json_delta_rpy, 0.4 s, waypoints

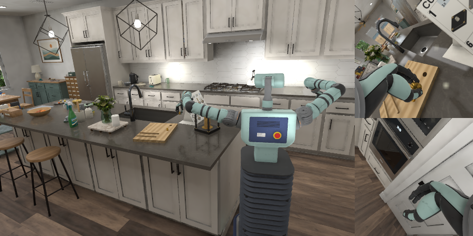R 494 -459 252, 0 0 -100, -5 -100 0, 26, tips 13 19 105, 20 59 106, 6 58 105. L 443 701 170, 0 0 -100, -41 -91 0, 13, tips 13 -28 104, 20 -53 105, 5 -54 105. Base. Camera -1515 196 786, 92 25 -31, 24 -97 -6

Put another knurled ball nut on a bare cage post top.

{"right": {"position": {"x": -0.4, "y": 0.3, "z": 0.4}, "thumb": {"thumb_x": -0.2, "thumb_y": -0.7, "thumb_z": -0.4}, "middle": {"middle_x": 0.0, "middle_y": 0.2, "middle_z": 0.1}}, "left": {"position": {"x": 48.7, "y": -86.3, "z": 28.0}, "rotation": {"roll": 0.1, "pitch": 0.1, "yaw": 3.9}, "grip": 0.00, "thumb": {"thumb_x": 1.1, "thumb_y": -8.6, "thumb_z": -2.1}, "index": {"index_x": 0.2, "index_y": 3.7, "index_z": -0.8}, "middle": {"middle_x": -0.1, "middle_y": 5.0, "middle_z": -1.9}}}
